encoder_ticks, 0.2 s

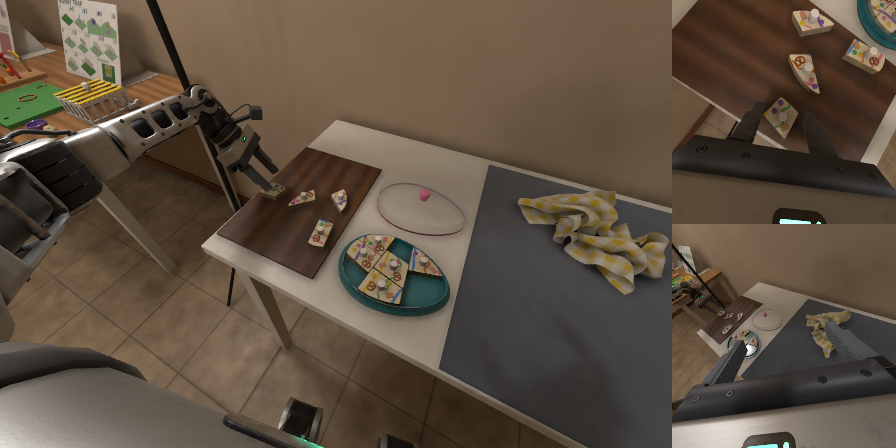R joints -15 60 72 119 -70 90 -15, 325 -406 385, 75 49 -44, 54 -84 0, 110. L joints 64 48 -64 53 -75 77 -82, 555 329 61, 11 -53 -84, -98 -20 0, 56. Torso joints 406. Base. Head 17 49. Camera 114 23 476, 62 19 -76, 29 -96 0
1882,2728,2872,3408,1255,3075,1874,110,2772,2590,1320,2649,1194,2929,1120,56,406,0,0,2048,2240,2609

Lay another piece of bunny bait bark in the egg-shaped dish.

1882,2728,2872,3408,1255,3075,1874,110,2763,2579,1319,2631,1195,2924,1109,32,406,0,0,2048,2239,2608
